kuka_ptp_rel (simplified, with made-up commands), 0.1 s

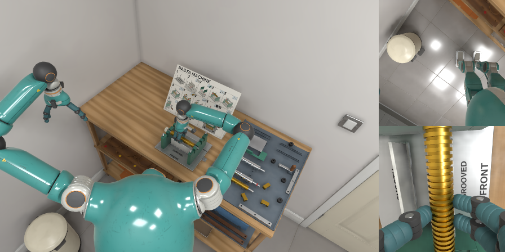R joints 94 59 -72 105 -85 88 103, 457 -154 110, 0 0 -100, -80 59 1, 18, tips 0 -17 144, 12 18 146, -12 18 146. L joints 150 93 -98 102 -52 115 -46, 331 330 408, 0 0 -100, 0 -100 0, 126, tips 0 75 145, 12 -74 147, -12 -74 147. Torso joints 469. Base. Camera -384 -96 1249, 63 -7 -78, -4 -100 6

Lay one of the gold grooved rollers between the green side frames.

R: PTP_REL {A1 -0.34, A2 -0.10, A3 -0.16, A4 0.10, A5 -0.37, A6 -0.32, A7 0.10}
R: GRIP(3.0)
